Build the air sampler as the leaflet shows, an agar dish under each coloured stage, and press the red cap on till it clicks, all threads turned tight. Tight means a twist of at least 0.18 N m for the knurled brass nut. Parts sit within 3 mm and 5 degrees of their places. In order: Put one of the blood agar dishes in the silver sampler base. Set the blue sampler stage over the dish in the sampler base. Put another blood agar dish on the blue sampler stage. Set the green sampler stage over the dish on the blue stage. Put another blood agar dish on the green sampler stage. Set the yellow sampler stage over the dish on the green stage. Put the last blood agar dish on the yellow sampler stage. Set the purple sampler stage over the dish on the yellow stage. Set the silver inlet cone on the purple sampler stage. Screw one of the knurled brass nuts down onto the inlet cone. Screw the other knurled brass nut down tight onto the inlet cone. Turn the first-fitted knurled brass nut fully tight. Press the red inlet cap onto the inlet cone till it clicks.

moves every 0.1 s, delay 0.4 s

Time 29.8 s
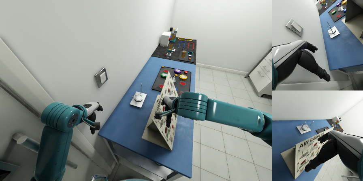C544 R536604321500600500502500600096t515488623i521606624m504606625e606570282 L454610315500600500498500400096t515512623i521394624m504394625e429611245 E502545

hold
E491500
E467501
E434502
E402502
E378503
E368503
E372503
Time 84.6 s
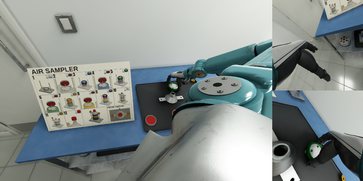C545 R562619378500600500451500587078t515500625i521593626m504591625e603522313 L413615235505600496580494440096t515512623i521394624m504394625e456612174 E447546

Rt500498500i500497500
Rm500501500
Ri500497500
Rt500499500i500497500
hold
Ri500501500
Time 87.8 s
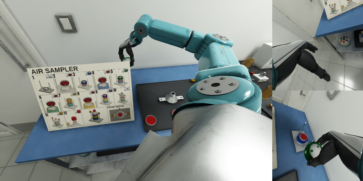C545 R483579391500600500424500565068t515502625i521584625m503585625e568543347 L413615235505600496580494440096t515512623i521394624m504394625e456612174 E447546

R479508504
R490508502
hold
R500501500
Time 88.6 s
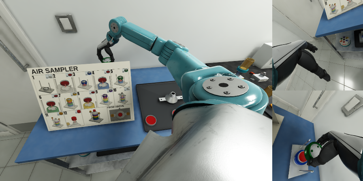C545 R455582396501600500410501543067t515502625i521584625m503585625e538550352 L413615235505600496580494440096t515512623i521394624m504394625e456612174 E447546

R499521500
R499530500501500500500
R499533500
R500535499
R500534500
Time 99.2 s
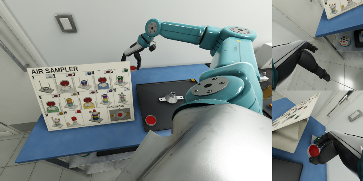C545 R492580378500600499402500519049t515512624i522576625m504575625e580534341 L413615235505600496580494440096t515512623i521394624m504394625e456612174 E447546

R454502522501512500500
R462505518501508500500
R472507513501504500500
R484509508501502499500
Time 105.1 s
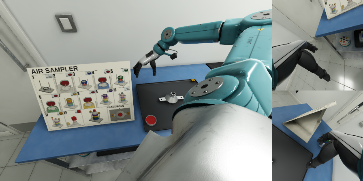C545 R517591372500600501401500488086t515496625i521597626m504597626e588523333 L413615235505600496580494440096t515512623i521394624m504394625e456612174 E447546

R547512470e521497464
R546512469
R545512468
R545511468
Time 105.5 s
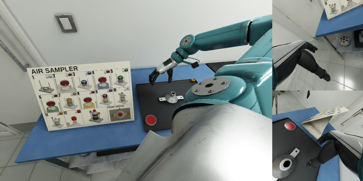C545 R538597361499600500401499484086t515496625i521597626m504597626e597515320 L413615235505600496580494440096t515512623i521394624m504394625e456612174 E447546

R544512468
R544514469e508500469
R539516472e506502476
R531516477e505505482
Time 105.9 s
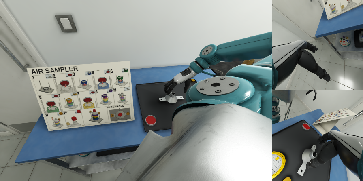C545 R557602348499600500401499484086t515496625i521597626m504597626e605514304 L413615235505600496580494440096t515512623i521394624m504394625e456612174 E447546

R521514485e503506490
R511512493
R504508498
R501503499
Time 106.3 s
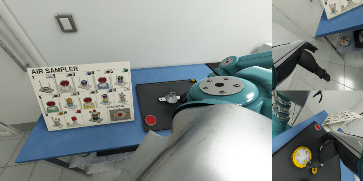C545 R575608335499600500401499484086t515496625i521597626m504597626e609515290 L413615235505600496580494440096t515512623i521394624m504394625e456612174 E447546

hold
R500500500
hold
hold
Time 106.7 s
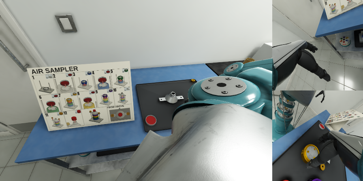C545 R579612332500600500401500484086t515496625i521597626m504597626e611518287 L413615235505600496580494440096t515512623i521394624m504394625e456612174 E447546

hold
R500504500
R500509501
R500512501
R501512500
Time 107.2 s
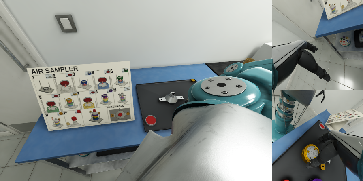C545 R580612332500600500401500484086t515496625i521597626m504597626e611518288 L413615235505600496580494440096t515512623i521394624m504394625e456612174 E447546

R500509500
R500507500
hold
hold
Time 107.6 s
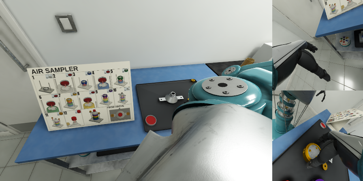C545 R580616332500600500401500484086t515496625i521597626m504597626e611520289 L413615235505600496580494440096t515512623i521394624m504394625e456612174 E447546

R500500500
hold
Rt500501500i500499500m500498500
Rt500504500i500497500m500496500
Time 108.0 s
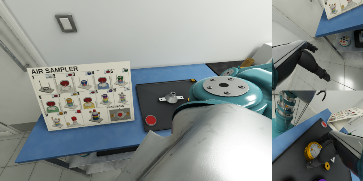C545 R580619332500600500401500484086t515496625i521597626m504597626e611522290 L413615235505600496580494440096t515512623i521394624m504394625e456612174 E447546

Rm500496500
Rt500503500i500497500m500495500
Rt500503500i500497500m500495500
Rt500503500i500497500m500495500
Rt500503500i500497500m500495500
Rt500500499i500497500m500495500
Rt500498500i500497500m500499500
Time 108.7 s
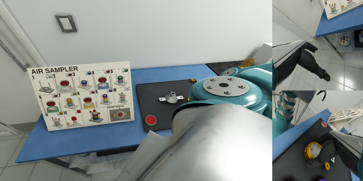C545 R580619332500600500401500484077t515500625i521593626m504592626e611522290 L413615235505600496580494440096t515512623i521394624m504394625e456612174 E447546

Ri500497500
Ri500497500
Ri500497500
Rt500499500i500497500
Rt500503500i500500499m500499499
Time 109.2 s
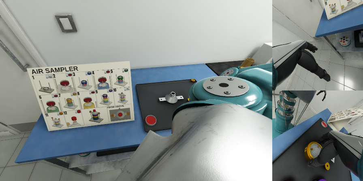C545 R580619332500600500401500484072t515500625i521588626m504587626e611522290 L413615235505600496580494440096t515512623i521394624m504394625e456612174 E447546

Rt500510501i500496500m500496500
Rt501516501i500492500m500495500
R500499500i500491500m500495499
R500491500t501514500i500490500m500494499
R499481501t500514500
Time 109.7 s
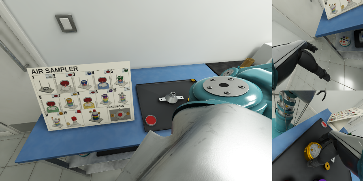C545 R580619332500600500401500484071t515501625i521586625m504586625e611522290 L413615235505600496580494440096t515512623i521394624m504394625e456612174 E447546

R496472507
R492468515e495482503
R485470527500501500500e494487514
R479476538500502500500e493494525
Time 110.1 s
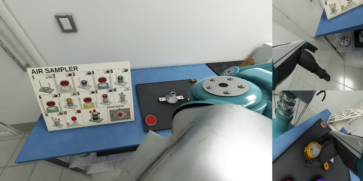C545 R580616332500600500401500484068t515503625i521585626m504585625e611521289 L413615235505600496580494440096t515512623i521394624m504394625e456612174 E447546

R476482544500503500500e495505529
R475486547500504500500e495512530
R474488547501504500500
R472489546501504500500
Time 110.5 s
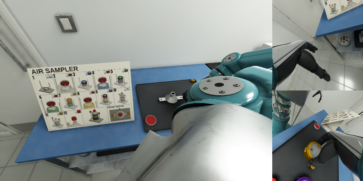C545 R575604341500600500401500485068t515503625i522585626m504585625e609515291 L413615235505600496580494440096t515512623i521394624m504394625e456612174 E447546

R471489545500505500500
R470489543500505500500
R467489542501504501500
R465489540501504500500
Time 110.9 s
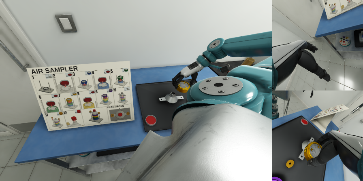C545 R564597360501600500400500490068t515503625i522585626m504585625e606518304 L413615235505600496580494440096t515512623i521394624m504394625e456612174 E447546

R463488537501505500500
R461488535501505500500
R458488532501504500500 L500500500
R455488528500504500500
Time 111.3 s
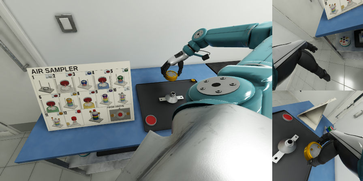C545 R550593379500600499400500497068t515503625i522585626m504585625e599522319 L413615235505600496580494440096t515512623i521394624m504394625e456612175 E447546

R453487524500505500500
R451488519501505500500
R449488514501504500500
R448488508501504501500
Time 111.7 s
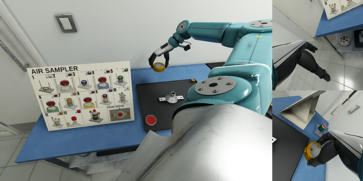C545 R532588393500600499400500503068t515503625i522585626m504585625e590528332 L413615235505600496580494440096t515512623i521394624m504394625e456612174 E447546

R447488503501505501500
R446488498501505500500
R446489495500504500500
R447490494500504500500
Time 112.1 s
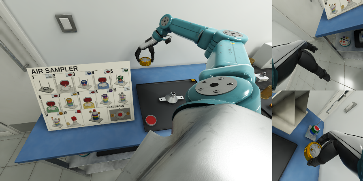C545 R511583401500600499400501510068t515503625i522585626m504585625e577537343 L413615235505600496580494440096t515512623i521394624m504394625e456612175 E447546

R447491494500504500500
R447491493501504501500
R447495493501504501500
R450501494500503500500
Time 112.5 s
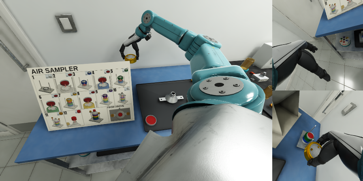C545 R488578400500600499401500517068t515503625i522585626m504585625e563544349 L413615235505600496580494440096t515512623i521394624m504394625e456612175 E447546

R460509495500502500500
R472515497
R486515498
R495511499
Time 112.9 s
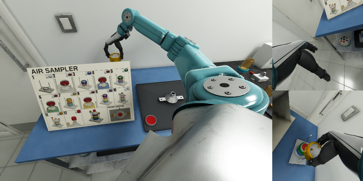C545 R465575397500600500403500523068t515503625i522585626m504585625e546546352 L413615235505600496580494440096t515512623i521394624m504394625e456612175 E447546

R500505500
hold
hold
R500500500
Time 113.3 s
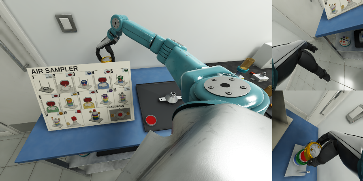C545 R455581395500600500403500524068t515503625i522585626m504585625e536548353 L413615235505600496580494440096t515512623i521394624m504394625e456612175 E447546

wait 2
R500508500
R500516501
R500524501
R499528501499499501500t502514500i499490499
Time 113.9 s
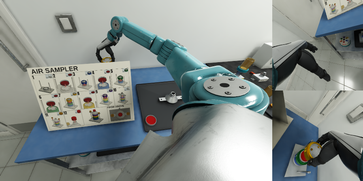C545 R455582395500600500403500524068t515503625i522585626m504585625e536549352 L413615235505600496580494440096t515512623i521394624m504394625e456612175 E447546

R499529500
R500526500500500500500
R500519499
R500511500
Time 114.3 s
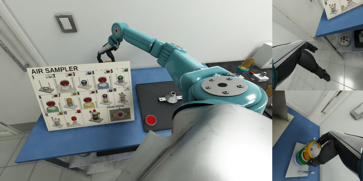C545 R455590396500600500403500524068t515503625i522585626m504585625e536551352 L413615235505600496580494440096t515512623i521394624m504394625e456612175 E447546

R500507500t500515500i499491500
R500504500
R500502500
hold
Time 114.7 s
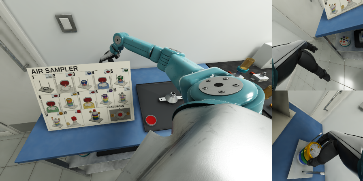C545 R455600396500600499403500523068t516502625i521585625m504585625e536556351 L413615235505600496580494440096t515512623i521394624m504394625e456612175 E447546

hold
Rt499514500m501495499
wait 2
R500501500t500507500i500495500m500498500
Rt501500500i500501500m499500500
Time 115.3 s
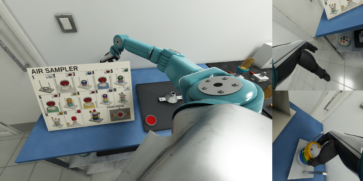C545 R455601396500600499403500523067t516503625i520585626m504585625e536557351 L413615235505600496580494440096t515512623i521394624m504394625e456612175 E447546

Rt501499500m500501500
Rt500499500i500502500m500502500
Rt500499500i500502500m500502500
Rt500498500i500503500m500503500
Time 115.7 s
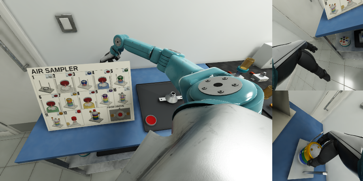C545 R455601396499600499403500523068t515502625i521585626m504585625e536557351 L413615235505600496580494440096t515512623i521394624m504394625e456612175 E447546

Rt500495500i500508500m500509500
Rt500497500
Rt500499500
Rt499502500
R500494500e501494501
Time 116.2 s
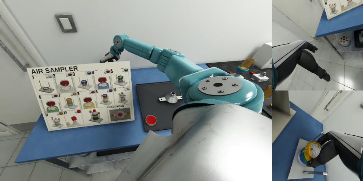C545 R455601396500600499403500523075t516499624i521589626m504589625e536557351 L413615235505600496580494440096t515512623i521394624m504394625e456612175 E447546

R500485500
R504476498
R512471495500499500500
R524470493500495500500
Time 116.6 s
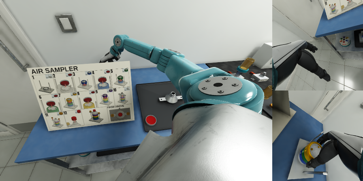C545 R455601396500600499403500523083t515497625i521595626m504596625e536557351 L413615235505600496580494440096t515512623i521394624m504394625e456612175 E447546

R536474489500489500500
R543480486500485500500
R544485485499483500500
R544488485499481500500
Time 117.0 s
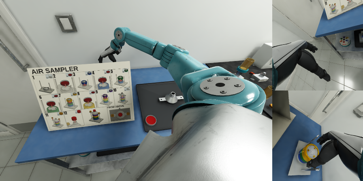C545 R458591395499600500402500522082t515498625i521595626m504596625e539553352 L413615235505600496580494440096t515512623i521394624m504394625e456612174 E447546

R544490484499481500500
R543493482499481500500
R542496479500481500500
R540499476500481500500
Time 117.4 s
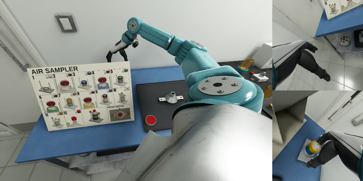C545 R476583389499600500400499500082t515498625i521595626m504596625e554549351 L413615235505600496580494440096t515512623i521394624m504394625e456612174 E447546

R538502472499481499500
R535506469499481499500
R531510466499481500500
R527513463499481500500e521479484
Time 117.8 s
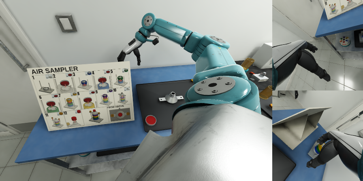C545 R494580381499600500404499472082t515498625i521595626m504596625e569543347 L413615235505600496580494440096t515512623i521394624m504394625e456612174 E447546

R522516461500481500500e518485485
R517519460500481500500e512489489
R513522460499481500500
R509524460499481500500
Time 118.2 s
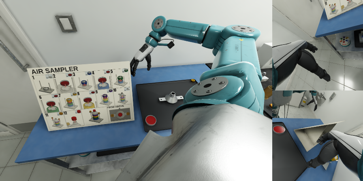C545 R509583367500600500415500447082t515498625i521595626m504596625e581533340 L413615235505600496580494440096t515512623i521394624m504394625e456612174 E447546

R506524460500481500500
R505525460500481499500
R505525460500481499500
R505526460500482500500
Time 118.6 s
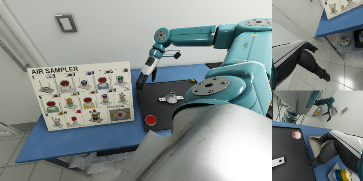C545 R516591350500600500433500425082t515498625i521595626m504596625e587528335 L413615235505600496580494440096t515512623i521394624m504394625e456612174 E447546

R505528460499483500500
R504527464499487500500
R503525472500492500500
R502520482
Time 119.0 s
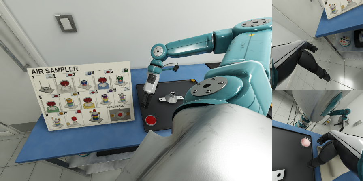C545 R518602333500600501457501410082t515498625i521595626m504596625e587528335 L413615235505600496580494440096t515512623i521394624m504394625e456612174 E447546

R501514491500499500500
R500508497
hold
R500500500
